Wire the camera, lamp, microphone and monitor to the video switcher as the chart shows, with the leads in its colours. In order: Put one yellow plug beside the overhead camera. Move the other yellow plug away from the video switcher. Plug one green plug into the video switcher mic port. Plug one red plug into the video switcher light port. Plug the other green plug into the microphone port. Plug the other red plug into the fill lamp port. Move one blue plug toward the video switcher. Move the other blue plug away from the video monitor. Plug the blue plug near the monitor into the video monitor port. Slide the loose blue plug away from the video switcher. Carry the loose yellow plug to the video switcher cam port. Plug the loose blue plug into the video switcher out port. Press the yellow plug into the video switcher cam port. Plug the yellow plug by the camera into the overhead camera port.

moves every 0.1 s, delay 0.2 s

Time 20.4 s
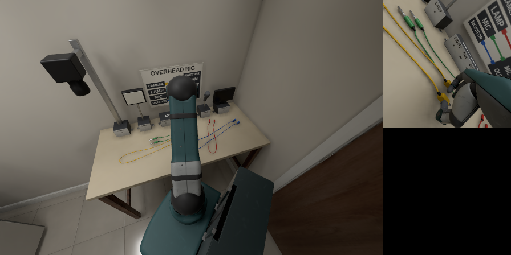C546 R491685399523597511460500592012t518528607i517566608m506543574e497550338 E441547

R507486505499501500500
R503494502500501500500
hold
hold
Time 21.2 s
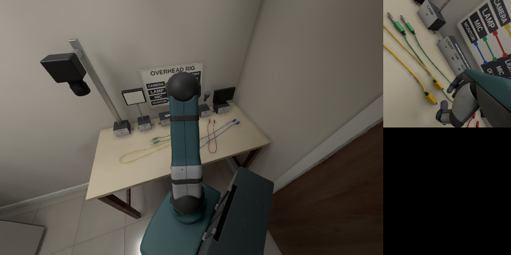C546 R493680400523597509462500593012t518528607i517566608m506543574e497548337 E441547

R498514498
R499512499
R499507499
R500503499500500500500
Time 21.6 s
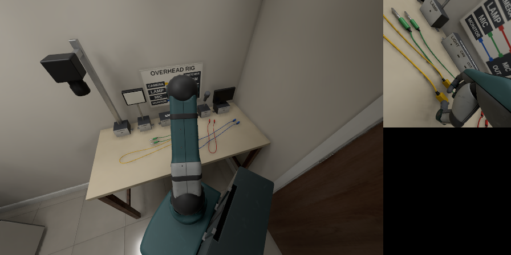C546 R491688399521597508464500593012t518528607i517566608m506543574e497552341 E441547

hold
hold
Rt500505500i501495500
hold
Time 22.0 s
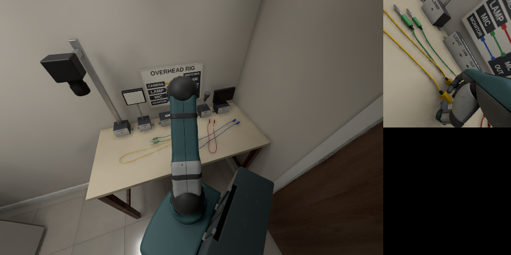C546 R491689399521597508464500593012t518528607i517566608m506543574e497553342 E441547

Ri501495500
Ri500495500
Ri500495500
Rt500502500i500495500
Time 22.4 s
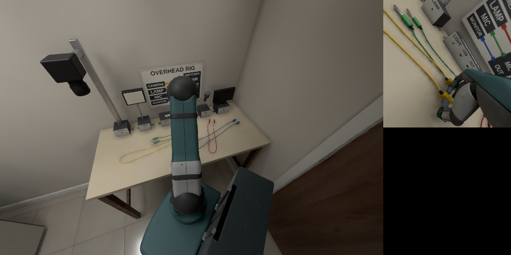C546 R491689399521597508464500593004t518533607i518559608m506543574e497553342 E441547

Rt500503500i501495500
Rt500499499i500499499
Rt501506496i502493496m500500499
Rt502514492i503487491m500500497
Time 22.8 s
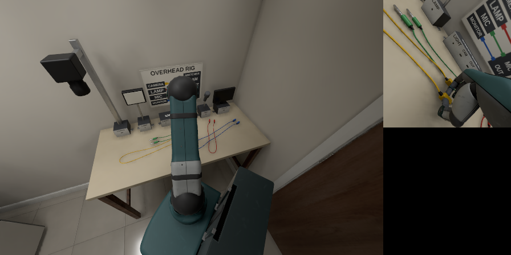C546 R491689399521597508464500593002t517534607i519557609m506543574e497553342 E441547

Rt502519489i503483488
Rm500500497
Rt502519489i504482488m500500497
Rm500500497
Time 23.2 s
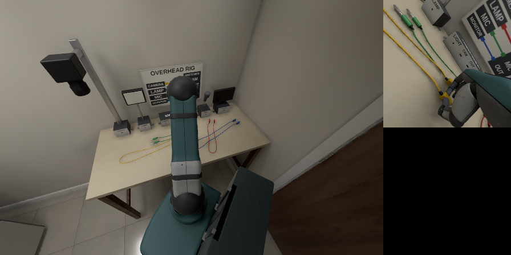C546 R491689399521597508464500593000t518535606i519556608m506543571e497553342 E441547

Ri503481487m500500497
R499498500
R498486500m500500497
R495475498499498499500
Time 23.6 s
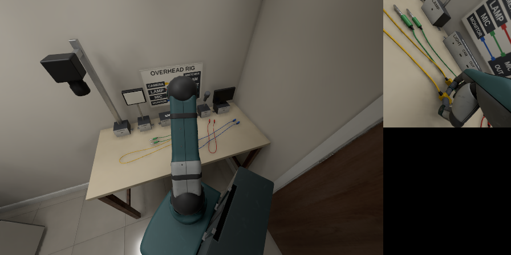C546 R491688399521597508464500593000t518535606i519556608m506543567e497552342 E441547

R485471494498494498500m500500497
R474475490496490497500
R466483487495486496500
R461491486494484495500m500501499
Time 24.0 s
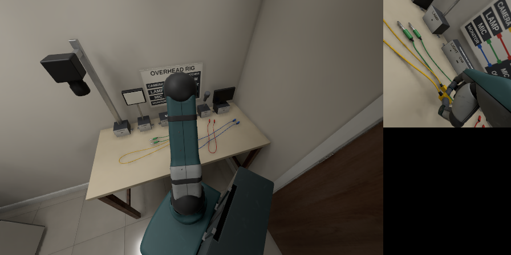C546 R484677396523597507453505588000t518535606i519556609m506543564e495545331 E441547

R459494485494483495500
R458495485495483495500
R458495484495483495500
R458495484495483495500
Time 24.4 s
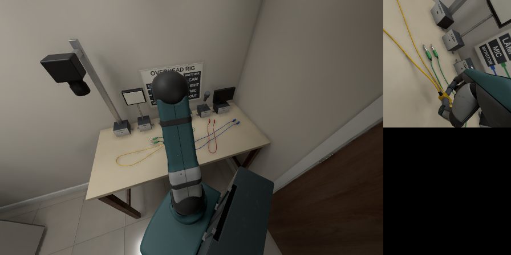C546 R470674390529596506436514575000t518535606i519556609m506544563e489542326 E441547

R458495484495484495500
R458495484495484495500
R458495484496483495500
R457496485496483495500
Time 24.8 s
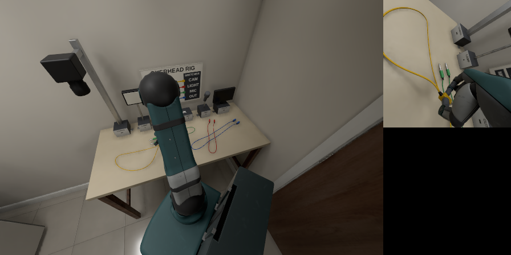C546 R453672383535594508421525556000t518535606i519556609m506544563e482541322 E441547

R456498486496483495500
R455500488496483495500
R454503491496484494500
R452505493496484494500
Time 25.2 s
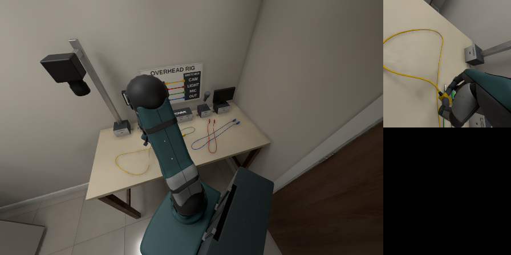C546 R436671378540591512412534532000t518535606i519556609m506544563e475543321 E441547

R450507495496483494500
R450508496496483494500
R449509496496484494500
R448509496496484494500
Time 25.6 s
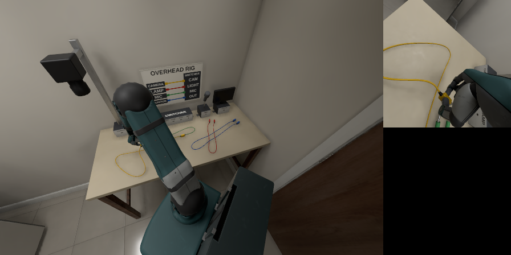C546 R416673376545588517411544507000t518535606i519556609m506544563e462551324 E441547

R446509496496484494500
R446509496496484494500
R447509497497484494500
R449509498497485494500
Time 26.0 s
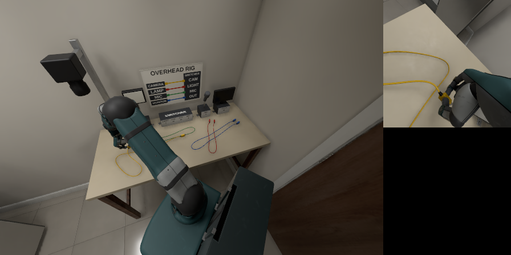C546 R393677374549584523417553483000t517535606i519556609m506544563e447565327 E441547

R457510501497488495500
R466511504498492497500
R478512508499496498500
R487512512
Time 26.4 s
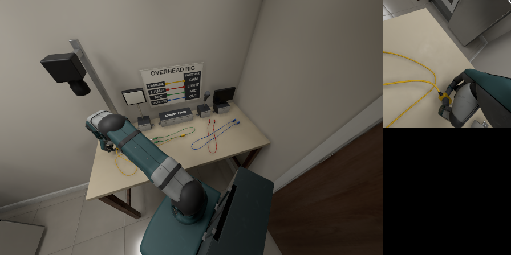C546 R375681374551581529426558466000t517535606i519556609m506544563e435584328 E441547

R493513514500501500500t504518489i504481485m500501499
R496512513
R498508508
hold
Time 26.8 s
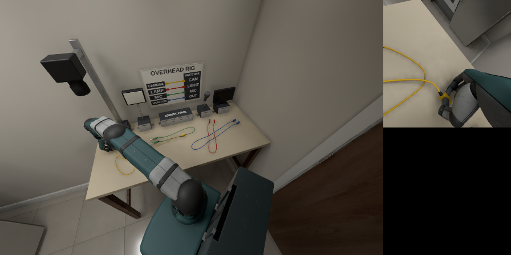C546 R370687379552581528427559466001t519535607i519556608m506545562e432597331 E441547

hold
hold
R499499501t501515492i503485490
R499498501t500505498i501495497
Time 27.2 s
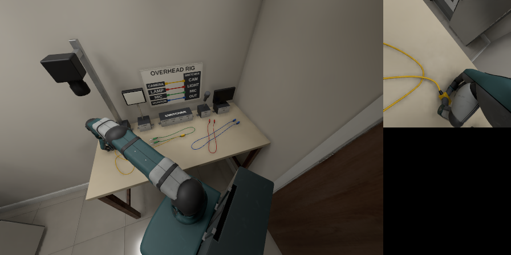C546 R370687380551581528427559466001t519535607i519556608m506545562e432598332 E441547

R500497500t500499500i500501500
R501496500t500496500i499503500
R500496500t500494500i499505500
R500496500t498483500i497519498m500499505
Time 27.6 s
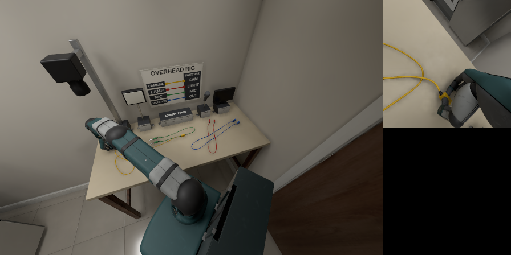C546 R370686380551581528426559466004t519533607i518558609m506545562e432598332 E441547

Rt496485501i498520499m500498507
R500499500500501500500t497489500i498514499m500499508
Rt499496500m500500506
Ri500501500m500500505
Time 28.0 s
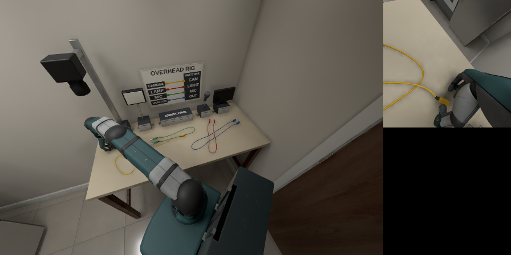C546 R370685380551581528426559466028t516517607i516577607m506543569e432597331 E441547

R501498500t501506499i501494500
R501486500t501511499i501488500m500500502
R504474501501501501500t501511499
R516471504502505503500t500504499i500498499m500500499
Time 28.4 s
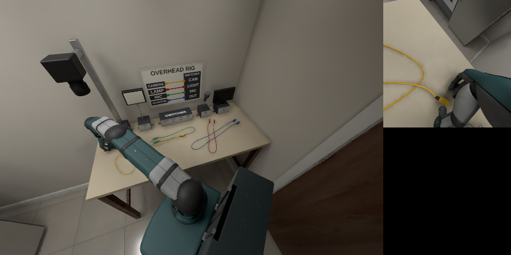C546 R370683380552581528426559467022t516521607i517572607m506543574e433596331 E441547

R530475507503509504500t500498500i500498500m500500501
R542485510504511506500t500497500m500500501
R548496512504513506500t500501501m500500501
R550501513504514506500t501503500
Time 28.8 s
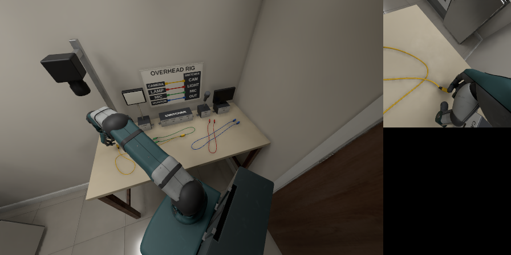C546 R381673383549583526419555478016t517524606i517567607m506543574e442576331 E441547

R550503513505515507500t501505498i501495498m500500499
R551502512505515507500t501511496i502489495m500500497
R551502512505515506500t500501500i500498500m500500499
R550502513505515506500i499505502m500500501
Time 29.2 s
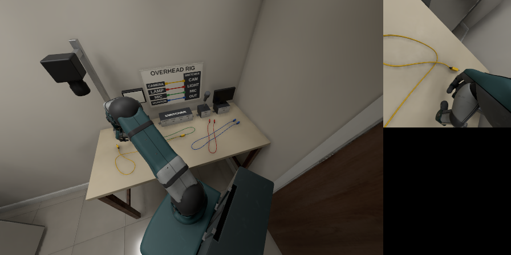C546 R403674389545587521411546500008t518530605i518561605m506543573e455562331 E441547

R550502513505516506500
R550502513505516506500
R549502513505515506500
R549502513505515506500
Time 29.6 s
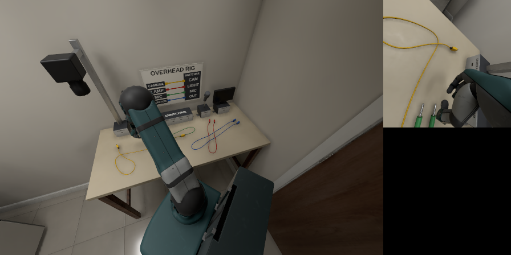C546 R426675395540590517410535527012t517528606i517566607m506543574e466554332 E441547

R549503512505516506500
R549503512505516506500
R548502512506515505500
R548502512506515505500
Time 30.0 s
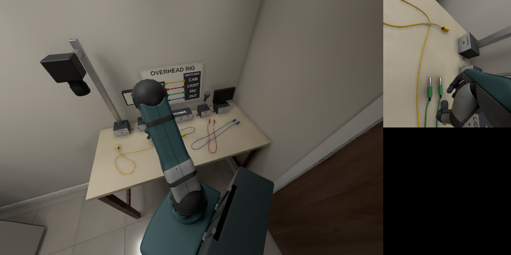C546 R443676399536592515416526548012t517528606i517566607m506543574e476550333 E441547

R548502512506515505500
R548502512506516505500
R549502512506516505500
R549502512507515504500
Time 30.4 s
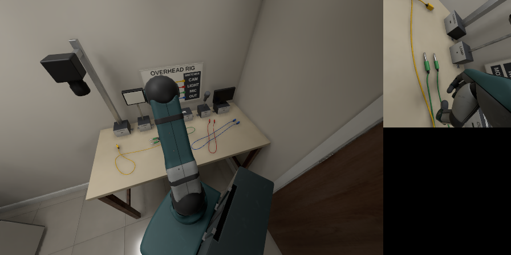C546 R463677404532593515428514568012t517528606i517566607m506543574e484549335 E441547

R547503511507515504500
R541502510506513504500
R534502508505510503500
R521501504503506501500
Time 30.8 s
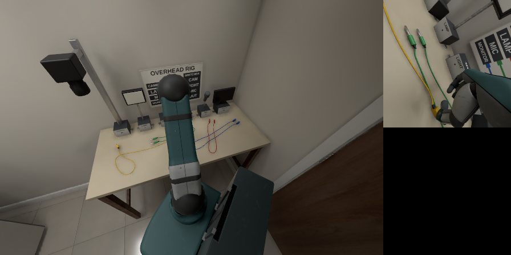C546 R481678409529594517444502583012t517528606i517566607m506543574e492549337 E441547

hold
R502500500
hold
hold
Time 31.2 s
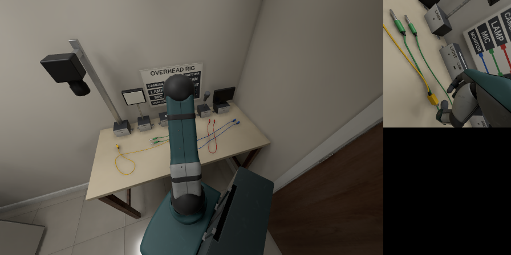C546 R487679410529594518448500585012t517528606i517566607m506543574e495550338 E441547

hold
R499508500500499500500
R498516500
R498518500500499500500
R498514500
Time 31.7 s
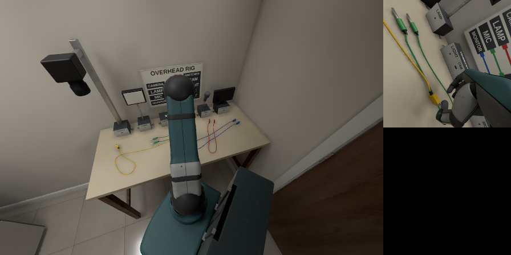C546 R486682410529594518448500585012t517528606i517566607m506543574e494552341 E441547

R499512500
R499512500
R500507500
hold
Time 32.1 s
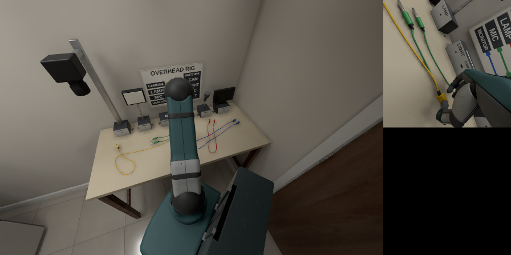C546 R486688411529594518447500585012t517528606i517566607m506543574e493556345 E441547

R500500499
hold
Rt500505500i500495500
hold
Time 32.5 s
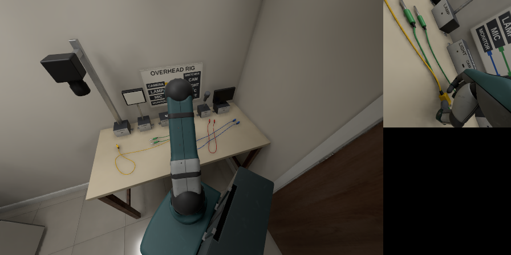C546 R486689410529594518447500585012t517528606i517566607m506543574e493556345 E441547

hold
Ri500495500
hold
Rt500501500i500495500
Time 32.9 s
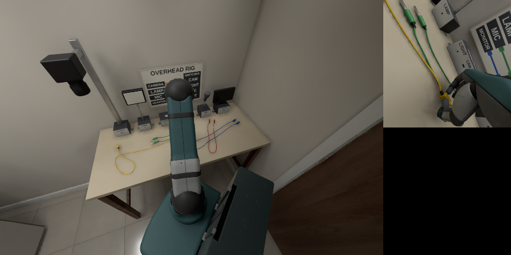C546 R486689410529594518447500585004t517533606i518560608m506543574e493556345 E441547

Rt500502500i500495500
Rt500503500i500495500
Rt501505497i501494496m500500499
Rt502512493i503489492m500500497
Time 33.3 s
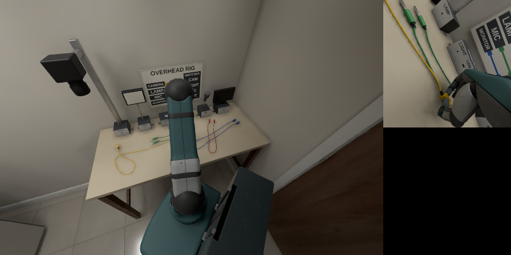C546 R486688410529594518447500585001t517534607i518556609m506543574e493556345 E441547

Rt503518488i504484487
Rt502518489i502484488m500500497
Rt502519489i501482488m500500497
Rt503519489m500500497
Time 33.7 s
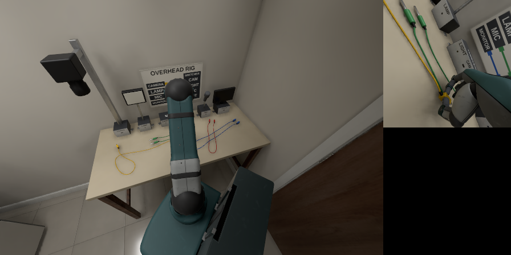C546 R486689410529594518447500585000t517535606i520556608m506543571e493556345 E441547

Rm500500497
R500498501m500500497
R499488507
R497477513499498499500m500500497
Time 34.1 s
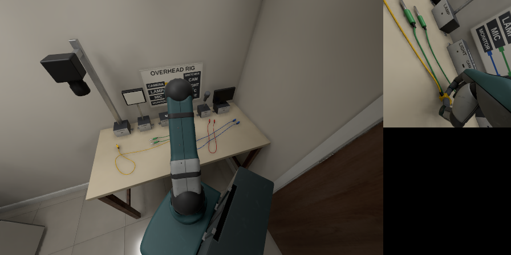C546 R486688410529594518447500585000t516535606i519556608m507544567e493556345 E441547

R493474509498494496500
R489477502497490494500
R486487494495488492500m500501498
R485496487494486491500
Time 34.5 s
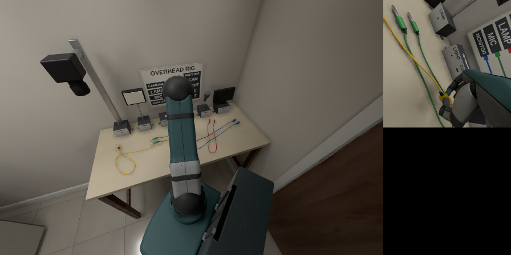C546 R482678413533592518439506579000t516535606i519556609m507544564e493551339 E441547

R484500482494484491500
R483500479495484491500
R483501476495484492500
R484501473495484492500
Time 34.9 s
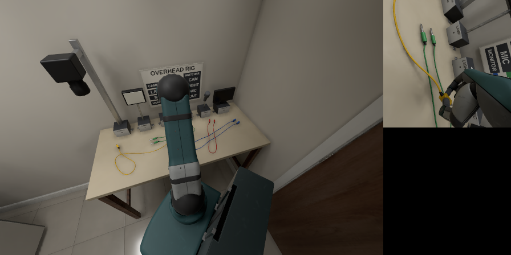C546 R477677407540589520426520564001t516535606i519556609m507545563e490548335 E441547

R484501471495484492500
R485501468495483493500
R486501465496483493500
R487500463496483493500
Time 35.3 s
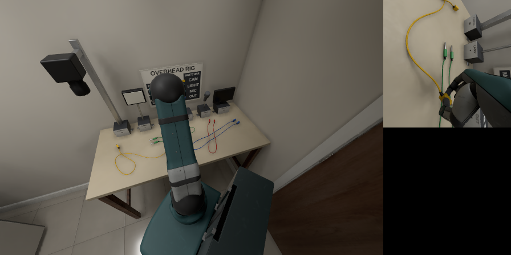C546 R471678394545586525415533542001t516535606i519556609m507545563e486545331 E441547

R488500461496483494500
R488501460496483494500
R489501461496483494500
R490501463496483494500
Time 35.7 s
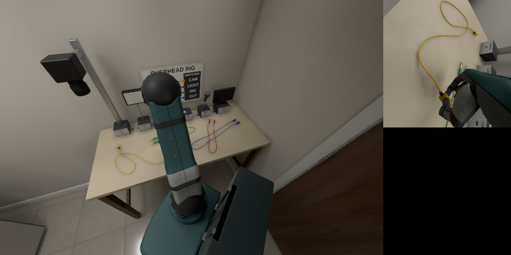C546 R466678378546582533411543517001t516535606i519556609m507545563e484542323 E441547

R488502470496482494500
R487504480496482494500
R485506492496483493500
R484507501495484493500
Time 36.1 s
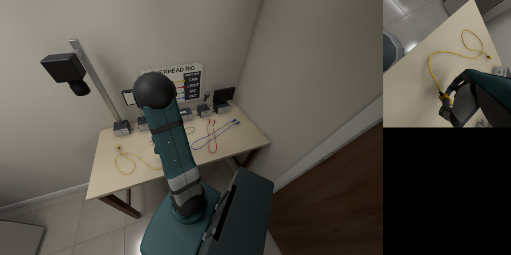C546 R462678366544580541415551492001t516535606i519556609m507545563e481540319 E441547

R487509505496486494500
R491512504497489496500
R495516504498494498500
R498517505t505519488
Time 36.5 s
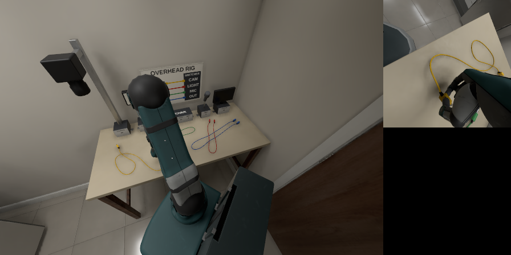C546 R457683367542579545423558471001t516535606i519556609m507545563e476544323 E441547

R500511504
hold
R500500500500500500500
hold
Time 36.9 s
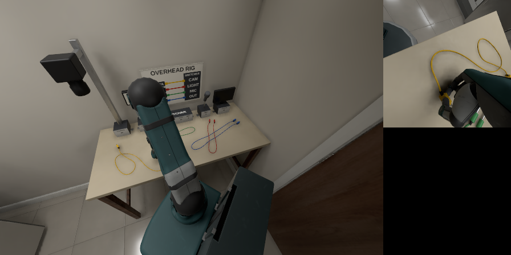C546 R457687368542578545424558470001t518535606i519556608m507545563e474547327 E441547

hold
R500499500t503515492i503486491
R499498500t501505497i501495497
R498498499t500499500i500501500
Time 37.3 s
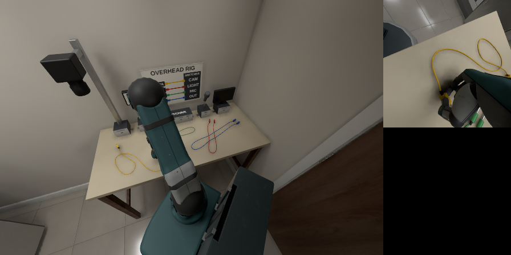C546 R457687368542578545424558470001t518535606i519556608m507545563e474547327 E441547

R497498499500499500500t500497500i500503500
R496497498t500495500i500505500
R495497498500498500500t498483501i498519499m500499505
R494497497500498500500t497485501i497520499m500498507
